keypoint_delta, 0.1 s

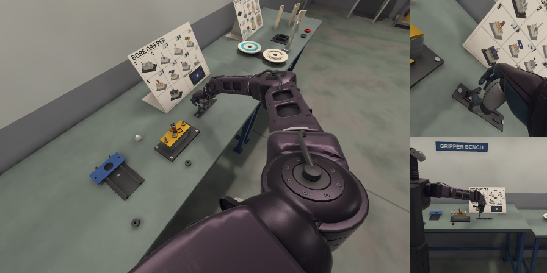R -32 575 566, 0 100 0, -81 0 59, 14, tips 14 20 91, 15 58 92, 6 36 63, -8 34 56, -18 32 50. Base. Camera 618, 0 83 56, 100 0 0

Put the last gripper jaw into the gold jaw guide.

R500500499496499503503499498t500502500i500498500m500500500r500500500l500500500 B500500500
